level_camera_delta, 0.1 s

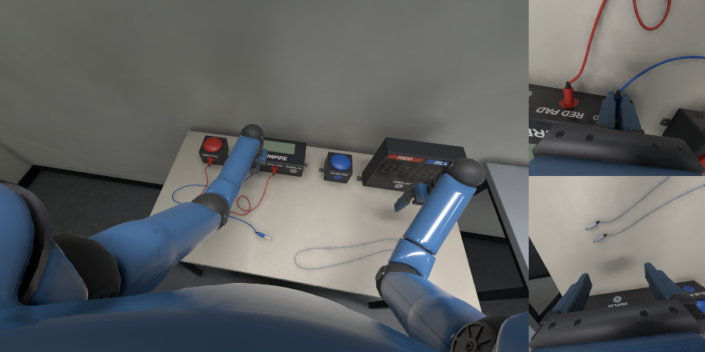R 492 707 302, 0 100 0, -99 0 17, 94. L -38 818 534, 1 100 5, -99 0 17, 12. Base. Camera 869, 0 85 52, 100 0 0

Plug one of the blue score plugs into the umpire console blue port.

R500500500 L500499500500500500516
